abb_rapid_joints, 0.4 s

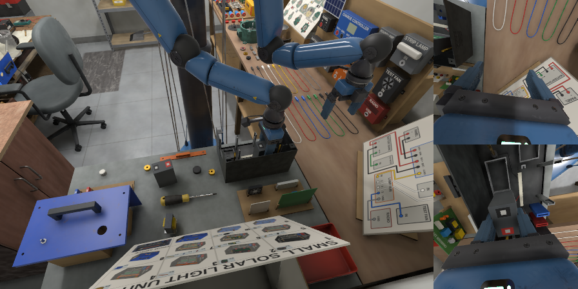R joints -51 30 54 0 -84 -39, 409 192 119, 0 0 -100, -100 -1 0, 47. L joints 36 8 107 0 -115 -36, 396 443 231, 0 0 -100, 0 100 0, 94. Torso joints 845. Base. Camera 861 -78 726, -63 12 -76, 20 98 -1
T_ROB_R: MoveAbsJ [-51.2,29.7,54.3,0.0,-84.1,-39.4], vmax, fine, tool0;
T_ROB_R: g_MoveTo 46.8;
T_ROB_L: MoveAbsJ [35.7,7.7,107.3,0.0,-115.0,-35.7], vmax, fine, tool0;
T_ROB_L: g_MoveTo 94.0;
Set_torso [845.0];
Set_base [0.0,0.0,0.0];

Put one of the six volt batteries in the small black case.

T_ROB_R: MoveAbsJ [-51.0,31.6,50.1,0.0,-81.8,-39.5], vmax, fine, tool0;
T_ROB_R: g_MoveTo 36.7;
T_ROB_L: MoveAbsJ [35.7,7.6,107.4,0.0,-115.0,-35.7], vmax, fine, tool0;
Set_base [0.0,-0.1,0.0];
